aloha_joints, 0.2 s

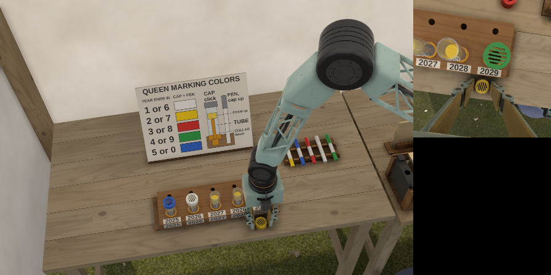R joints 21 56 109 0 15 69, 709 -265 27, 0 0 -100, -100 1 0, 50. Torso joints 290. Base. Camera 936 572 1540, -5 -64 -77, -99 15 -6
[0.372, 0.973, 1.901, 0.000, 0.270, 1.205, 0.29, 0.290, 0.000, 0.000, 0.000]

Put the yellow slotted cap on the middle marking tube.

[0.373, 0.972, 1.902, 0.001, 0.269, 1.204, 0.12, 0.290, 0.000, 0.000, 0.000]
